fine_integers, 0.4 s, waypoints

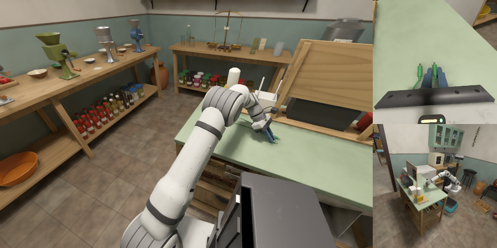R -335 -540 836, -63 32 -71, 46 89 -2, 13. Base. Head -75 40. Camera -55 68 1369, 20 -74 -64, -97 -26 0
-33457,-54005,83578,-5752,-22936,-2118,1268,0,0,0,-13079,6996

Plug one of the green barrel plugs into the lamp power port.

-33457,-54005,84778,-5682,-22977,-2136,32,92,0,0,-13052,6991
